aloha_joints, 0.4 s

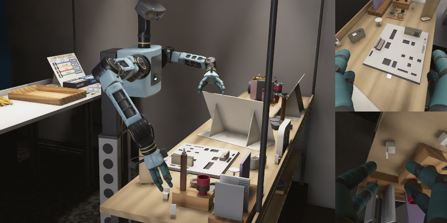R joints 35 103 -79 74 -33 42 16, 332 -649 101, 40 13 -91, -28 96 1, 40, tips 19 -28 131, 19 28 131, -19 29 131, -19 -28 131. L joints 108 104 -116 123 -42 61 -167, 364 241 274, 16 -83 -53, -98 -19 0, 112, tips 19 66 131, 19 -66 131, -19 -66 131, -19 66 131. Torso joints 792. Base. Camera 680 -2048 743, -23 94 -25, 97 24 2
[1.881, 1.810, -2.026, 2.154, -0.739, 1.057, -2.908, 1.00, 0.019, 0.066, 0.131, 0.019, -0.066, 0.131, -0.019, -0.066, 0.131, -0.019, 0.066, 0.131, 0.609, 1.791, -1.382, 1.299, -0.569, 0.727, 0.285, 0.36, 0.019, -0.028, 0.131, 0.019, 0.028, 0.131, -0.019, 0.029, 0.131, -0.019, -0.028, 0.131, 0.792, 0.000, 0.000, 0.000]

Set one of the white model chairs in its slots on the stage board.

[1.881, 1.812, -2.026, 2.155, -0.739, 1.058, -2.909, 1.00, 0.019, 0.066, 0.131, 0.019, -0.066, 0.131, -0.019, -0.066, 0.131, -0.019, 0.066, 0.131, 0.582, 1.630, -1.385, 1.187, -0.586, 0.662, 0.280, 0.36, 0.019, -0.028, 0.131, 0.019, 0.028, 0.131, -0.019, 0.029, 0.131, -0.019, -0.028, 0.131, 0.792, 0.000, 0.000, 0.000]
